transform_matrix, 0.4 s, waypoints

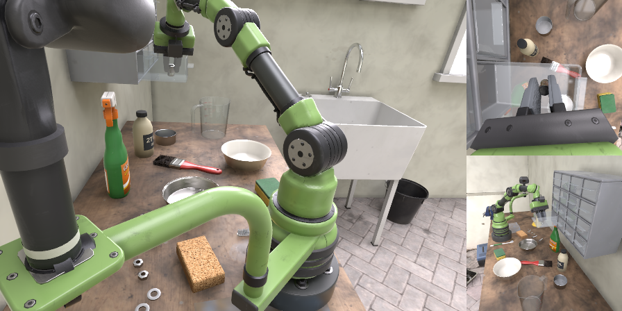R 473 -105 324, 42 -24 -87, -55 -83 -4, 16. Camera -161 422 466, 55 -71 -44, -77 -63 7
matrix: 0.719 -0.552 0.422 0.473 -0.500 -0.833 -0.237 -0.105 0.483 -0.041 -0.875 0.324; gripper: 0.016

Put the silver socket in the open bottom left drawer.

matrix: 0.718 -0.552 0.424 0.473 -0.500 -0.833 -0.238 -0.105 0.484 -0.041 -0.874 0.325; gripper: 0.031
